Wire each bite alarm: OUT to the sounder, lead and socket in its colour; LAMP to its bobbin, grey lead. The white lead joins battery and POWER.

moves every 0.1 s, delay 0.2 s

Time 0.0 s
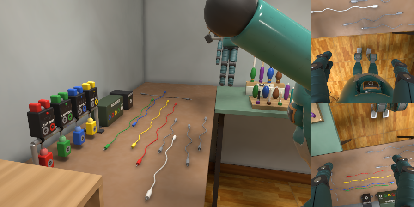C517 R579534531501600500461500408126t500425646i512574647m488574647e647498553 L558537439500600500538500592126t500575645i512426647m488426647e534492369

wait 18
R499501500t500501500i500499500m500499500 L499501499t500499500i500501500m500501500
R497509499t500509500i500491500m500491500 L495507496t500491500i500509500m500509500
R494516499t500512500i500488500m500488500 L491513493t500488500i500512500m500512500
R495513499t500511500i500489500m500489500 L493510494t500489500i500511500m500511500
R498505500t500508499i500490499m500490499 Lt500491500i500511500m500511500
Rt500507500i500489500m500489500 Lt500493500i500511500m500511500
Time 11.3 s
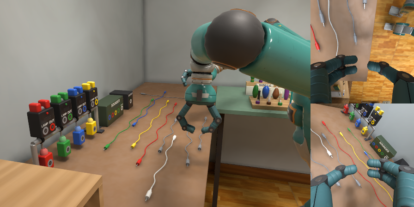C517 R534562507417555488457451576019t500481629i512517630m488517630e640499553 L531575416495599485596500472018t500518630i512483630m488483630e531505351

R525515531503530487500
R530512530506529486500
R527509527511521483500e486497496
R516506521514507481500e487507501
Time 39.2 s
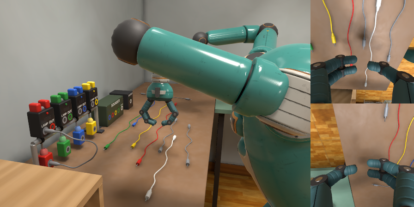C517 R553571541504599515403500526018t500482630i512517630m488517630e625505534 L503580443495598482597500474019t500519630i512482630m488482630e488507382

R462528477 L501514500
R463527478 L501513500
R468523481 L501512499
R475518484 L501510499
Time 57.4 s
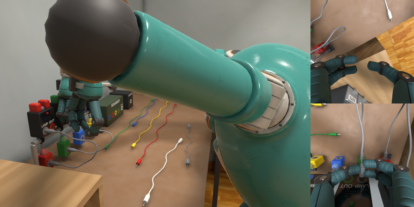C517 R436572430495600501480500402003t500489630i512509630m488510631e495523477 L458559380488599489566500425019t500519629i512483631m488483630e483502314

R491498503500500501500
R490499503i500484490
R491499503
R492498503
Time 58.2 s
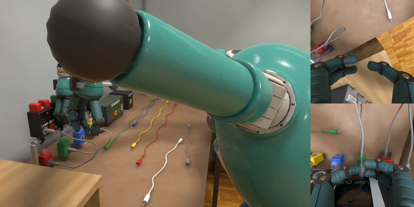C517 R434572430496600501480500402003t500489630i512509630m488509631e495523474 L458559380488599489566500425019t500519629i512483631m488483630e483502314

R500500500t500499498i500503500m500502498 L502504506500498500500
Rt500492501i500509501m500508500 L504504506500498500500
Rt500492500i500510501m500509499 L505504506500497500500
R500498500t500492500m500508500e502496502 L505505507500497500500
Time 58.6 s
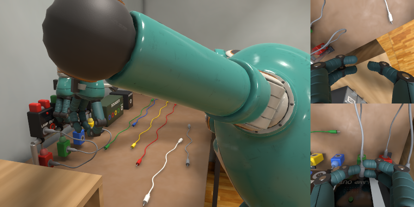C517 R434572430496600501480500402005t500488629i512510629m488510631e494523475 L459560382488599489567500426019t500519629i512483631m488483630e482502315

R505489500t500497500i500503500m500503500e502490505 L505505509500496500500e496497507
R512480503500501500500 L506505509500496500500e496496508
R520481517499506500500t500501500 L507505510501496500500e496497508
R526490534500510500500 L508507511500496499500
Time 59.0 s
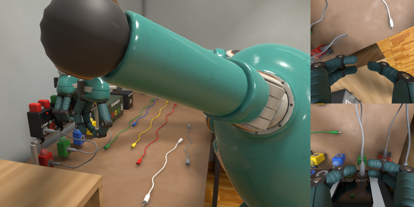C517 R435569430496600501480500402021t500480629i512518630m488518630e495521476 L461562385489599488571500430019t500519629i512483631m488483630e481502318

R528499545500513500500t500501500 L508507512500495499500
R528504547500514500500 L508507513500495500500
R528506547500514500500 L508507512500495500500
R528507547500513500500e524502551 L508507511500495500500
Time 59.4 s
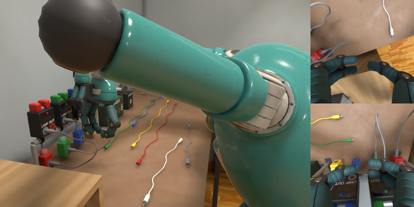C517 R446565445495600502465500406020t500481629i512518630m488518631e498519494 L464565390490599488576500435019t500519629i512483631m488483630e478501322

R528507547500513500500 L508506511500495500500
R527506547501514500500 L508506512500495500500
R527506547501514500500 L507506512500495499500
R527506547500513500500 L507507511500495499500
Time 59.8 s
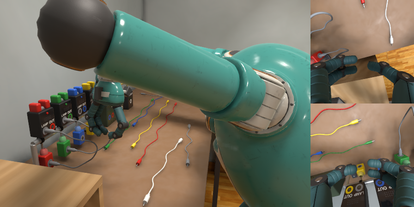C517 R458568465494600503447500415019t500481629i512518630m488518631e509520516 L468568395490599487580500441019t500519629i512483631m488483630e476501327

R527506546500513500500 L508507511501495500500
R527506546501514500500e540497533 L508507512501496500500
R527506547501514500500e542496530 L508507512500496500500
R527507547501513500500e544496527 L508507512500495500500
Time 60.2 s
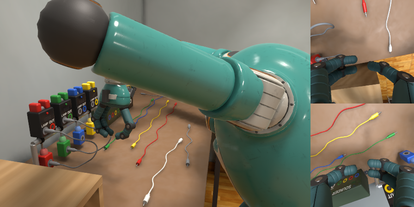C517 R470570485494600505431500427019t500481629i512518630m488518631e523522533 L471571400492599487585500447019t500519629i512483631m488483630e473502333

R527507547501513500500 L508507512500495500500
R527506547501514500500 L507507511500495499500
R526506547501514501500 L507507511500495499500
R527506547501513501500 L508507511500495500500
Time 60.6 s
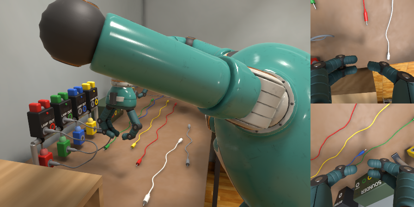C517 R482573505495600508418500443019t500481629i512518630m488518631e542520545 L475574405493599486588500453019t500519629i512483631m488483630e471502339

R527506547501513500500 L508507511500495500500
R527506547501514500500 L508506512500495500500
R526506547501514500500 L507506512500495500500e498498515
R527506547501514500500 L508507511500496500500
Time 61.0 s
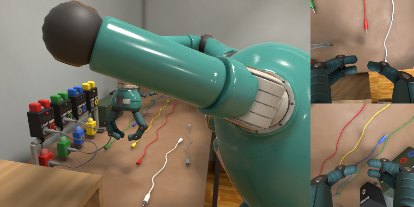C517 R494575525495599510408500460019t500481629i512518630m488518631e562517550 L478577410494599485591499459019t500519629i512483631m488483630e469502345

R527506547501513500500 L508507511500496500500
R527506547501513500500 L507508511500495500500
R527506547501514500500 L507508511500495500500
R527506547501514500500 L507509510500495500500
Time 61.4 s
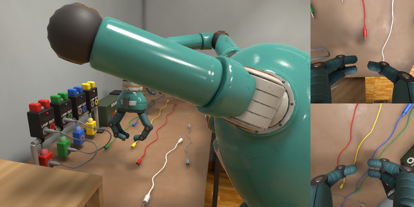C517 R506578545497599512402500479019t500481629i512518630m488518631e580513550 L482580415495599485594500465019t500519629i512483631m488483630e468502352

R526506547501513500500 L506509510500496500500
R526506546501514500500e517497496 L506510509501497499500
R527506547501514500500 L504510506501498499500
R526506547501513500500 L503510503500498500500
